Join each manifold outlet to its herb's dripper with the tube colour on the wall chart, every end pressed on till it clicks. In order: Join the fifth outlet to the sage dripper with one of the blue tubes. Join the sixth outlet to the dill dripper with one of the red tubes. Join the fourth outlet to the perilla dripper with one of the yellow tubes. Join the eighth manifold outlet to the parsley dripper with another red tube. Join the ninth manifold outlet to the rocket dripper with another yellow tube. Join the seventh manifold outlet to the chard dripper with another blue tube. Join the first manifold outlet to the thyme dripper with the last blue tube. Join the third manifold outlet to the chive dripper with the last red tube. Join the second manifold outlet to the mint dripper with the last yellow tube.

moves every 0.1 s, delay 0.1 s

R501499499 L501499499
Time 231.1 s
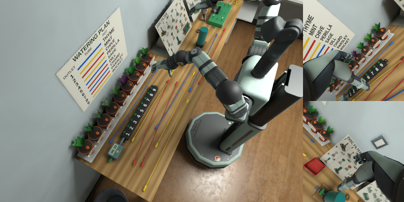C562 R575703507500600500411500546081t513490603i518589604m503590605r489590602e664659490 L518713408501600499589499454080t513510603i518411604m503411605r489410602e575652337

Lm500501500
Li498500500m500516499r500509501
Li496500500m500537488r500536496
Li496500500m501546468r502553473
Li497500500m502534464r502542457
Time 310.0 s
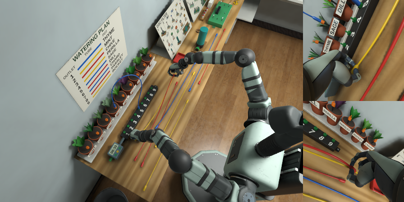C562 R539761437503597478423516562001t513529590i520546592m506538553r492535547e616680403 L479790338487598485580501440002t514473590i515453592m505463557r492466551e531695285

Lm500500498r500500498
L500500498
L500496498
L500493499500500500500m500500498r500499498
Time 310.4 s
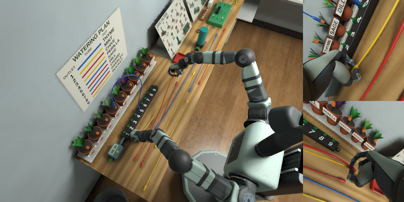C562 R539761437503597478423517562001t513529590i520546592m506538553r492535547e616680403 L479790338488598485580501440002t514473590i515453592m505463555r492466549e531695284

L501491499500500501500
L502493498498500502500
L502496499495500503500m500499499r500499499
L501499499494500504500
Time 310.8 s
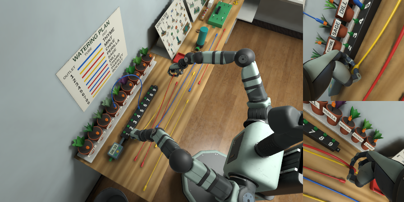C562 R539761436503597478423517562001t513529590i520546592m506538553r492535547e616680403 L479787337486597483580501440002t514473590i516453592m505463553r492465548e532693285

L501500499494500504500
L501501499495500504500
L501501499496500503500
L502503499497500502500
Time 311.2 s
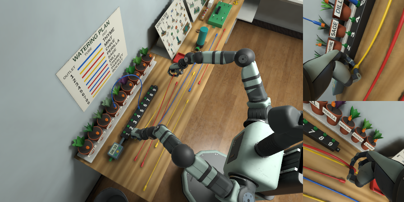C562 R539761437503597478423517562001t513529590i520546592m506538553r492535547e616680403 L479787337481595475580501440003t514473590i516453592m505462553r492464547e535693289

L501506498
L501507498t501495498i501505497
Lt499500500i500501500
Lt500501500i500499500
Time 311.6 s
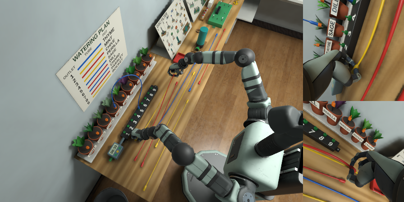C562 R539761437503597478423517562001t513529590i520546592m506538553r492535547e616680403 L479789337480594473580500440003t514473590i516453592m505462553r492464547e535695291

hold
Lt501502500i500498500
Li500498500
Lt500505500i499495500
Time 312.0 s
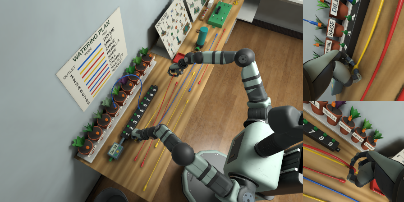C562 R539761437503597478423517562001t513529590i520546592m506538553r492535547e616680403 L479789337480594473580500440005t514475590i516452592m505462553r492464547e535695291

Li499493500m500501504r500501504
L500499499t500502500i499493500m500502506r500502505
Lt500499500i499493500m500501506r500501506
Li499494500m500500505r500501505
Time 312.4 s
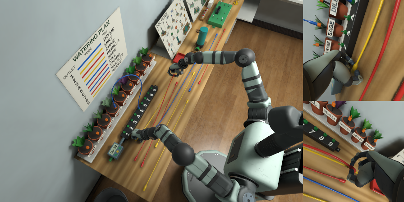C562 R539761436503597478423516562001t513529590i520546592m506538553r492535547e616680403 L480790337480594473580500440010t514479590i515447591m505464557r492466551e535695291

Li499494500m500499504r500500503
Li499494500
L498498501i499494500r500500501
L497499501t500497500i500502501
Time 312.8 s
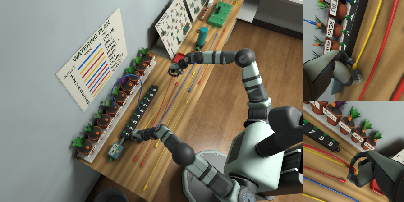C562 R539761436503597478423516562001t513529590i520546592m506538553r492535547e616680403 L480790337480594473580500440010t514477590i515446591m505463562r492466555e535695291

L497500501t500495500i500503501
Li500504501
Lt500497500i500505500
L499501499t500498500i500505500
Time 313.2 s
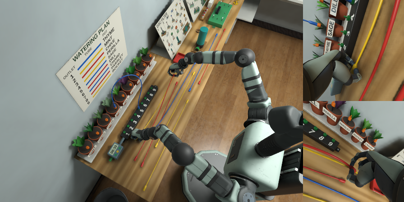C562 R539761437503597478423517562001t513529590i520546592m506538553r492535547e616680403 L479790337479594473580501440004t514473590i515450592m505463562r492466556e535696292

L500501498t500501499i500501499
Lt501497497i501504497m500500498r500500498
Lt501493496i501507496m500500497
Lt501492496i501507496r500500497
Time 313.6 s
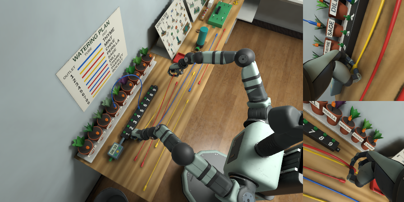C562 R539761437503597478423517562001t513529590i520546592m506538553r492535547e616680403 L479790337479594473580500440002t515473589i516452591m505463561r492466554e535696292

Lt501491497i502508497m500500497
Lr500500498
Lm500500497r500500498
Li500509495r500500498
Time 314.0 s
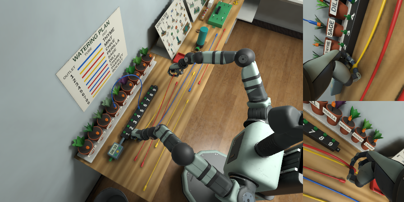C562 R539761436503597478423517562001t513529590i520546592m506538553r492535547e616680403 L479790337479594473580500440001t514471589i518453591m505463557r492466552e535696292

hold
Lm500500498r500500498
hold
hold
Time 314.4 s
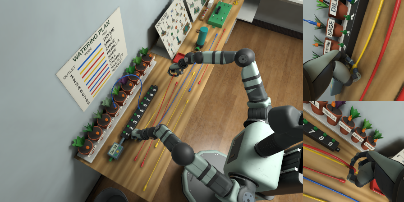C562 R539761437503597478423517562001t513529590i520546592m506538553r492535547e616680403 L479790337480594473580500440001t514472589i516453591m506463555r492466549e535696292

L500499498501498499500m500499498r500499498
L500498498502497498500
L500498498503496497500
L500497498503496497500
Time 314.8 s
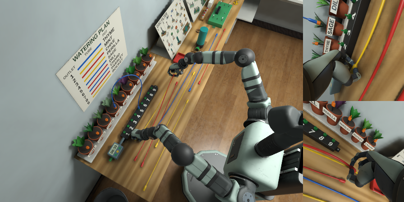C562 R539761437503597478423517562001t513529590i520546592m506538553r492535547e616680403 L479790337482595474582500443001t514472589i516453591m506462553r492465547e535696291

L500496497503496498500r500499500
L500496497504496498500
L501497497504496497500
L500497497503496497500
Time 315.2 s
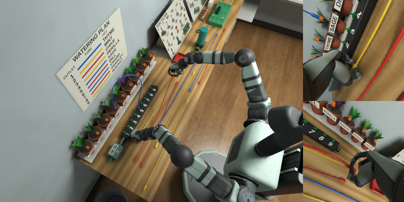C562 R539761437503597478423517562001t513529590i520546592m506538553r492535547e616680403 L479789337487597478585499448001t514472589i516453591m506462553r492464547e534695289

L500497497503495497500
L500497498503495497500
L500497498503496497500
L501497497503496497500
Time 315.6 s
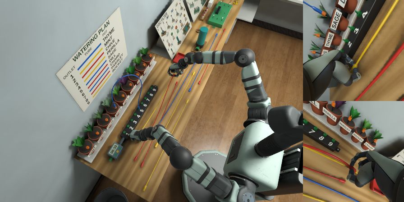C562 R539761437503597478423517562001t513529590i520546592m506538553r492535547e616680403 L479788336493598481588497453001t514472589i516453591m506462553r492464547e533695288

L500497497503496497500
L500497497503496497500
L500498497503496498500
L501498498503496498500e495504495
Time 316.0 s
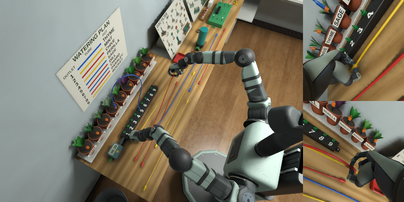C562 R539761437503597478423517562001t513529590i520546592m506538553r492535547e616680403 L479787336498599485591495458001t514472589i516453591m506462553r492464547e532695286

L501498498
hold
hold
hold
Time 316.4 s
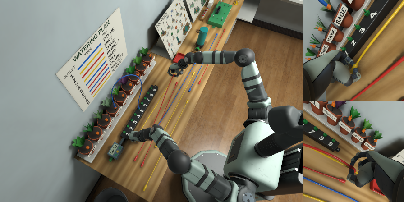C562 R539761437503597478423517562001t513529590i520546592m506538553r492535547e616680403 L479787335500599487592495461001t514472589i516453591m506462553r492464547e531695284

L500500498
L499500497
L499500495
L499500495
hold
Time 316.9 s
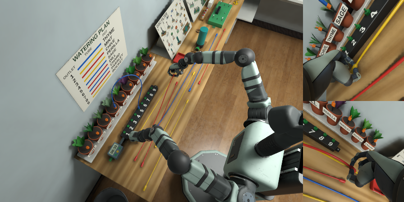C562 R539761437503597478423517562001t513529590i520546592m506538553r492535547e616680403 L479787335500599487592495461001t514472589i516453591m506462553r492464547e531695283

hold
hold
L499500497
L498500495
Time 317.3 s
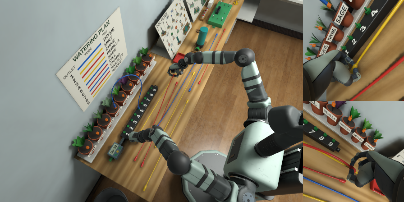C562 R539761436503597478423517562001t513529590i520546592m506538553r492535547e616680403 L479787334500599487592495461001t515472589i516453591m506462553r492464547e531695283

L498501494
L498501495
L500500497
L500499498
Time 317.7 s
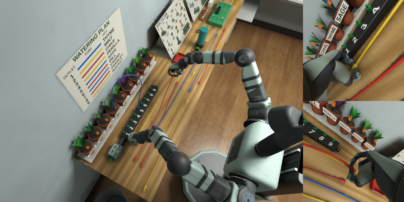C562 R539761436503597478423517562001t513529590i520546592m506538553r492535547e616680403 L478788333500599487592495461001t515472589i516453591m506462553r492464547e530695282

hold
hold
hold
hold
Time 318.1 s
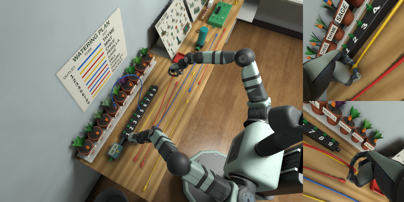C562 R539761437503597478423517562001t513529590i520546592m506538553r492535547e616680403 L478788333500599487592495461001t515472589i516453591m506462553r492464547e530695282

L500500497
L499500495
L498501494
L498500495
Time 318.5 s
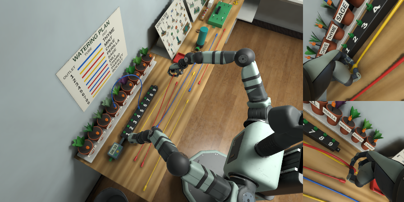C562 R539761437503597478423517562001t513529590i520546592m506538553r492535547e616680403 L478788332500599487592495461001t515472589i516453591m506462553r492464547e530695282

hold
hold
hold
hold
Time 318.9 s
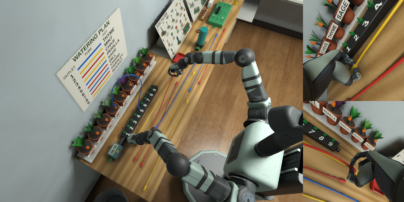C562 R539761437503597478423517562001t513529590i520546592m506538553r492535547e616680403 L477788331500599487592495461001t515472589i516453591m506462553r492464547e530695281

L500500497t502492498
L499501496
L498501495
L498500495
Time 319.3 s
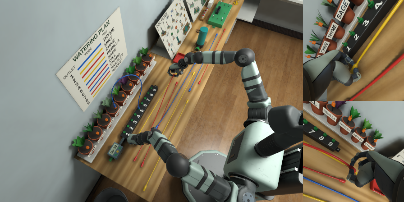C562 R539761436503597478423517562001t513529590i520546592m506538553r492535547e616680403 L477788331500599487592495461002t515472590i516453591m506462553r492464547e530695281

L499500495
hold
hold
L500499499
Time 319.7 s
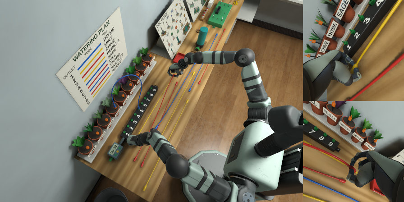C562 R539761436503597478423517562001t513529590i520546592m506538553r492535547e616680403 L476789330500599487592495461002t515472590i516453591m506462553r492464547e529695280

hold
hold
R502498501498500501500
R503497502497500502500
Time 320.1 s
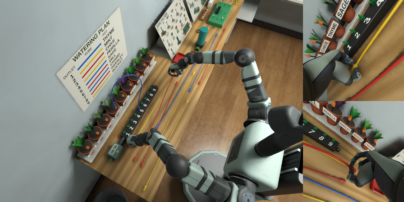C562 R539761437503597478423517562001t513529590i520546592m506538553r492535547e616680403 L476789330500599487592495461002t515472590i516453591m506462553r492464547e529695280

R503497504496500502500
R503497504495500502500
R503497504495500502500
R504496504496500502500
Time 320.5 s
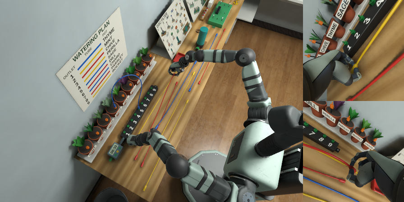C562 R540761438501596472423518561001t513529590i520546592m506538553r492535547e618681405 L476789330500599487592495461002t515472590i516453591m506462553r492464547e529695280

R504496504496500502500
R503496504495500502500
R503497504495500502500
R503497503496500502500
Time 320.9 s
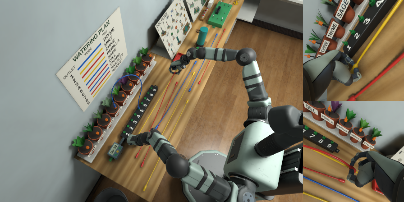C562 R541760440498594466422520560001t513529590i520546592m506538553r492535547e620683407 L476788330500599487592495461002t515472590i516453591m506462553r492464547e529695280

R503497503496500502500
R503497504495500502500
R504497504495500501500
R504497503496500502500
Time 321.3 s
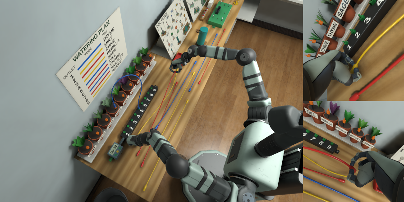C562 R542759442495591460422522558001t513529590i520546592m506538553r492535547e622686409 L476789330500599487592495461002t515472590i516453591m506462553r492464547e529695280

R503497503496500502500
R503497503495500502500
R503497503495500502500
R503497503496500502500
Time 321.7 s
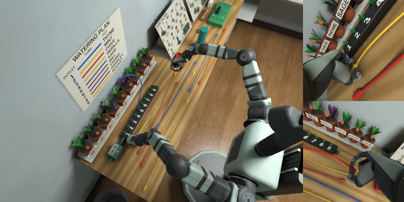C562 R543758444493588453421524557001t513529590i520546592m506538553r492535547e623688411 L476789330500599487592495461002t515472590i516453591m506462553r492464547e529695280

R503497503496500502500
R503497504495500502500
R503497504495500502500
R503497503496500502500
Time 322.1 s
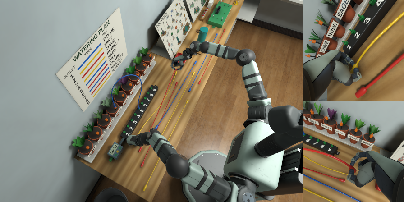C562 R544757446491585448421525555001t513529590i520546592m506538553r492535547e624691413 L476789330500599487592495461002t515472590i516453591m506462553r492464547e529695280

R503497503496500502500
R503497502496500501500
R502498501497500501500
hold
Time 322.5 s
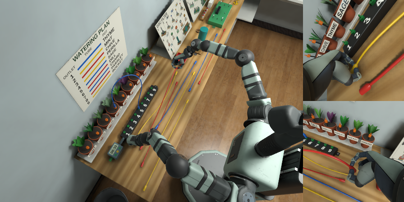C562 R545756447489581443420527554001t513529590i520546592m506538553r492535547e624693414 L476789330500599487592495461002t515472590i516453591m506462553r492464547e529695280

Lt500492496
hold
hold
hold
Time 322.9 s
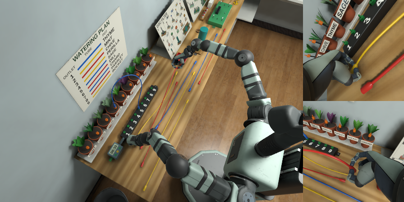C562 R545756448488580441420527553001t513529590i520546592m506538553r492535547e624694414 L476789330500599487592495461002t515472590i516453591m506462553r492464547e529695280

R501498498
hold
hold
R501499498
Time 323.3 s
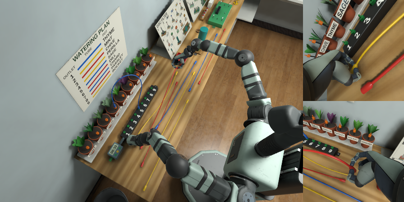C562 R545756447488580441420527553001t513529590i520546592m506538553r492535547e624694414 L476789330500599487592495461002t515472590i516453591m506462553r492464547e529695280

hold
hold
hold
hold
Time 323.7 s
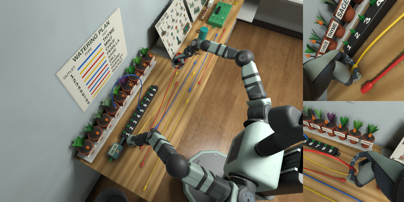C562 R545756447488580441420527553001t513529590i520546592m506538553r492535547e624694414 L476789330500599487592495461002t515472590i516453591m506462553r492464547e529695280

R501498500t503510496i497490494r500501499
R502498501501500499500
hold
hold
